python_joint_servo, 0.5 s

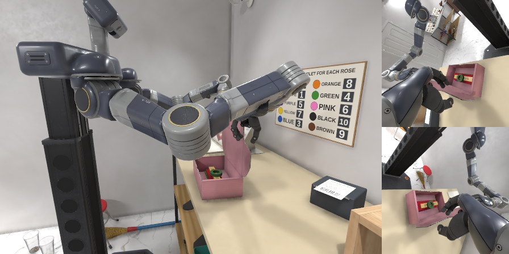R joints 36 80 -60 57 114 -108 -108, 527 -179 239, 17 29 -94, -67 73 11, 33, tips 15 23 124, 24 71 125, 6 71 125, -10 40 66, -22 39 59. L joints 30 77 -55 60 108 -106 -101, 526 123 239, 17 -30 -94, 67 73 -11, 33, tips 15 -23 124, 24 -71 125, 6 -71 125, -10 -41 66, -22 -39 59. Torso joints 566. Base. Camera 275 -779 414, 11 97 -21, 99 -11 -2
right.servo_j([0.635, 1.397, -1.051, 0.996, 1.984, -1.887, -1.879])
right.gripper.move(0.033)
right.move_thumb(0.015, 0.023, 0.124)
right.move_index(0.024, 0.071, 0.125)
right.move_middle(0.006, 0.071, 0.125)
right.move_ring(-0.010, 0.040, 0.066)
right.move_little(-0.022, 0.039, 0.059)
left.servo_j([0.522, 1.341, -0.959, 1.050, 1.892, -1.849, -1.768])
left.gripper.move(0.033)
left.move_thumb(0.015, -0.023, 0.124)
left.move_index(0.024, -0.071, 0.125)
left.move_middle(0.006, -0.071, 0.125)
left.move_ring(-0.010, -0.041, 0.066)
left.move_little(-0.022, -0.039, 0.059)
torso.move(0.566)
base.move(0.000, 0.000, 0.000)

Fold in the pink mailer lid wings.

right.servo_j([0.643, 1.362, -1.063, 1.004, 1.960, -1.872, -1.904])
right.move_little(-0.021, 0.039, 0.059)
left.servo_j([0.527, 1.309, -0.979, 1.056, 1.875, -1.827, -1.792])
left.gripper.move(0.034)
left.move_little(-0.021, -0.039, 0.059)
